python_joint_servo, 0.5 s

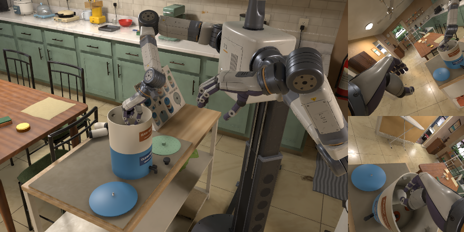R joints 99 32 -125 118 41 -66 109, 512 -116 1096, -1 0 -100, 100 -8 -1, 7, tips 15 31 124, 15 64 125, 7 44 74, -10 40 66, -21 39 59. L joints -3 69 53 108 115 -88 -24, 395 429 1432, 30 -28 -91, -66 63 -41, 50, tips 15 -14 125, 21 -79 125, 4 -79 125, -13 -80 121, -27 -82 110. Torso joints 921. Base. Camera 707 1023 1776, -28 -83 -49, -95 31 3
right.servo_j([1.727, 0.565, -2.187, 2.055, 0.723, -1.154, 1.900])
right.gripper.move(0.007)
right.move_thumb(0.015, 0.031, 0.124)
right.move_index(0.015, 0.064, 0.125)
right.move_middle(0.007, 0.044, 0.074)
right.move_ring(-0.010, 0.040, 0.066)
right.move_little(-0.021, 0.039, 0.059)
left.servo_j([-0.044, 1.213, 0.917, 1.886, 2.004, -1.545, -0.418])
left.gripper.move(0.050)
left.move_thumb(0.015, -0.014, 0.125)
left.move_index(0.021, -0.079, 0.125)
left.move_middle(0.004, -0.079, 0.125)
left.move_ring(-0.013, -0.080, 0.121)
left.move_little(-0.027, -0.082, 0.110)
torso.move(0.921)
base.move(0.000, 0.000, 0.000)

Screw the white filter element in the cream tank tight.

right.servo_j([1.948, 0.598, -2.510, 1.939, 0.896, -0.252, 0.977])
right.gripper.move(0.012)
right.move_thumb(0.015, 0.028, 0.124)
right.move_index(0.015, 0.066, 0.126)
right.move_middle(0.007, 0.044, 0.075)
right.move_ring(-0.010, 0.040, 0.067)
left.servo_j([-0.044, 1.211, 0.917, 1.882, 2.003, -1.547, -0.423])
left.move_ring(-0.013, -0.080, 0.122)
